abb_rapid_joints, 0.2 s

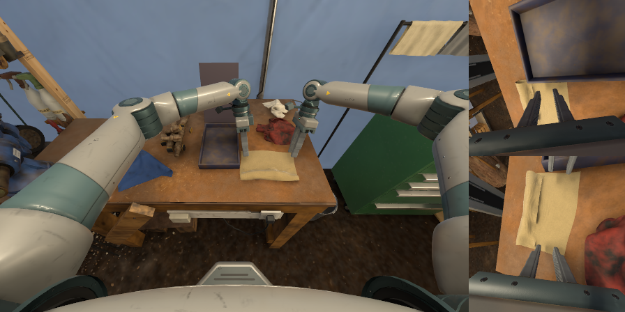R joints 90 40 -103 82 -70 85 -49, 605 -259 99, -32 13 -94, 94 -1 -33, 32. L joints 80 8 -86 69 -80 91 -28, 609 -50 101, -32 -14 -94, 95 0 -32, 32. Torso joints 771. Base. Head 0 50. Camera 134 -2 639, 64 0 -77, 0 -100 0
T_ROB_R: MoveAbsJ [89.5,39.8,-103.4,82.4,-70.2,85.4,-48.8], vmax, fine, tool0;
T_ROB_R: g_MoveTo 31.7;
T_ROB_L: MoveAbsJ [80.0,7.6,-86.3,68.5,-80.2,90.6,-28.1], vmax, fine, tool0;
T_ROB_L: g_MoveTo 31.9;
Set_torso [770.7];
Set_base [0.0,0.0,0.0];
Set_head [0.1,50.0];

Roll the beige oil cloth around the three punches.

T_ROB_R: MoveAbsJ [90.4,43.6,-103.4,91.2,-78.3,77.0,-44.2], vmax, fine, tool0;
T_ROB_L: MoveAbsJ [80.8,10.1,-88.0,76.5,-87.8,84.1,-23.8], vmax, fine, tool0;
Set_base [0.0,0.1,0.0];
Set_head [0.2,50.0];
